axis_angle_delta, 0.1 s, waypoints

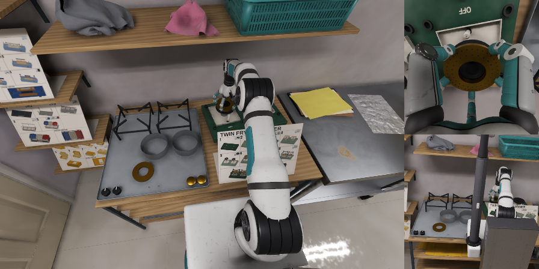R 774 -79 155, 0 0 -100, 81 58 0, 106, tips 0 -59 146, 57 -18 146, 35 49 146, -37 51 146, -55 -17 146. Base. Camera 18 176 896, 59 -8 -81, -14 -99 0

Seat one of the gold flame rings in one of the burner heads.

position: 0.0 0.0 -0.5; rotation: -0.18 0.25 0.95 0.8; gripper: 9.1; thumb: 0.0 1.7 -0.3; index: -2.4 1.3 -0.4; middle: -1.6 -2.2 -0.5; ring: 2.0 -2.0 -0.4; little: 2.6 0.7 -0.5
base: 0.0 0.0 0.0
